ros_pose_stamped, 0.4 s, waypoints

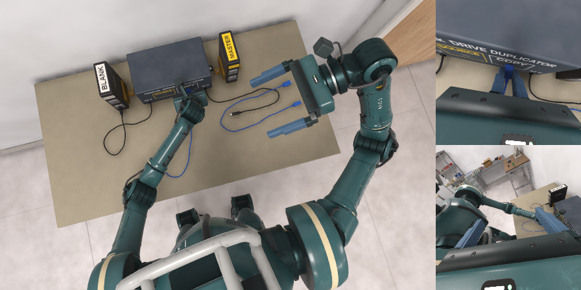R 354 -181 510, -6 93 -36, 98 -2 -20, 110. L 590 -32 63, 59 -1 -80, -1 -100 1, 17. Base. Camera 216 -47 1054, 16 -4 -99, -26 -97 -1
right_pose: {position: {x: 0.3538, y: -0.1806, z: 0.5100}, orientation: {x: -0.626, y: -0.539, z: -0.340, w: 0.450}}
right_gripper: {position: 0.1100}
left_pose: {position: {x: 0.5898, y: -0.0322, z: 0.0628}, orientation: {x: 0.950, y: -0.002, z: 0.313, w: 0.004}}
left_gripper: {position: 0.0168}
base: {forward: 0.0000, left: 0.0000, turn_left: 0.000}

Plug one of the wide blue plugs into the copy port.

right_pose: {position: {x: 0.3533, y: -0.1806, z: 0.5101}, orientation: {x: -0.626, y: -0.539, z: -0.341, w: 0.449}}
left_pose: {position: {x: 0.5887, y: -0.0321, z: 0.0633}, orientation: {x: 0.950, y: -0.002, z: 0.313, w: 0.004}}
left_gripper: {position: 0.0298}
base: {forward: -0.0001, left: 0.0000, turn_left: 0.000}
